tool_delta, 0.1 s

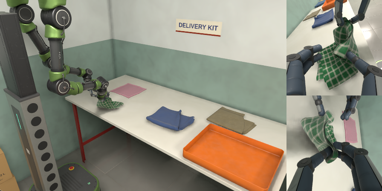R -316 767 1600, 9 57 82, 43 -77 48, 0, tips 0 -11 145, 12 6 145, -12 4 146. L -379 779 1692, 79 43 -44, -61 41 -68, 56, tips 0 37 145, 12 -36 147, -12 -36 147. Base. Camera 1704, -1 43 90, 100 2 0

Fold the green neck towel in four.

R500501499t500526485i500483491m500480489 L500500501500501499500i500500500m500500500 B500500500
